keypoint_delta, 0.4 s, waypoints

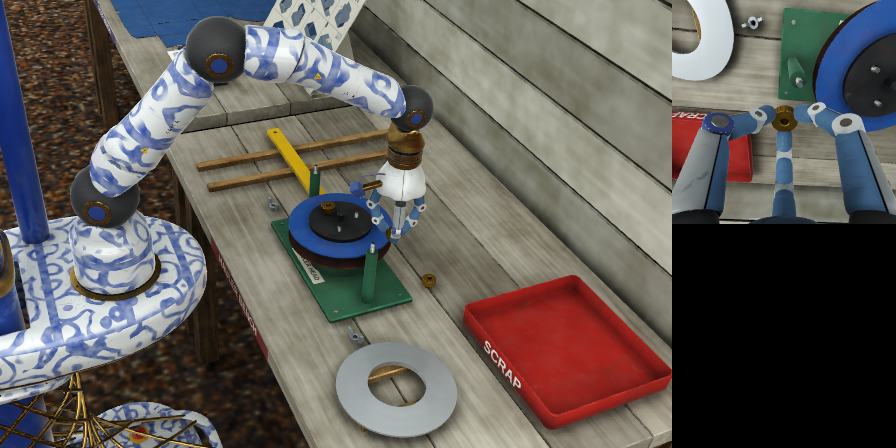R 159 873 1135, 0 100 0, 2 0 100, 22, tips 0 -18 146, 17 10 146, -16 10 146. Base. Camera 1063, 4 61 79, 100 -6 0

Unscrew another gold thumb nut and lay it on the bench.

R537524463481500524521500474t499512494i484489491m513493493 B500500500
